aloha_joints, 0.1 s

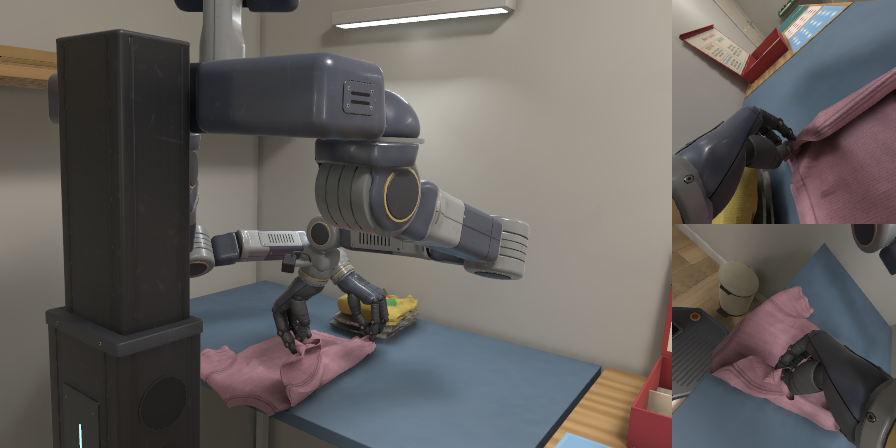R joints 7 70 -97 100 68 -65 0, 303 90 80, 4 -25 -97, -8 96 -26, 0, tips 12 49 120, 21 53 125, 3 57 126, -13 50 122, -28 51 109. L joints 36 52 -71 63 92 -65 -73, 549 93 42, 7 -17 -98, -13 97 -18, 0, tips 20 -49 121, 29 -58 126, 4 -51 123, -12 -49 122, -27 -51 110. Torso joints 579. Base. Camera -482 -603 484, 78 61 -16, 62 -78 4
[0.631, 0.908, -1.237, 1.096, 1.603, -1.131, -1.276, 0.00, 0.020, -0.049, 0.121, 0.029, -0.058, 0.126, 0.004, -0.051, 0.123, -0.012, -0.049, 0.122, -0.027, -0.051, 0.110, 0.121, 1.225, -1.693, 1.740, 1.195, -1.127, -0.007, 0.00, 0.012, 0.049, 0.120, 0.021, 0.053, 0.125, 0.003, 0.057, 0.126, -0.013, 0.050, 0.122, -0.028, 0.051, 0.109, 0.579, 0.000, 0.000, 0.000]

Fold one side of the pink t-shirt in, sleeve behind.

[0.657, 0.880, -1.208, 1.075, 1.645, -1.149, -1.338, 0.00, 0.020, -0.072, 0.107, 0.020, -0.037, 0.116, 0.005, -0.045, 0.120, -0.012, -0.049, 0.122, -0.027, -0.051, 0.110, 0.034, 1.224, -1.684, 1.681, 1.167, -1.156, 0.073, 0.00, 0.019, 0.073, 0.107, 0.020, 0.036, 0.116, 0.005, 0.045, 0.120, -0.013, 0.049, 0.122, -0.028, 0.051, 0.109, 0.579, 0.000, 0.000, 0.000]
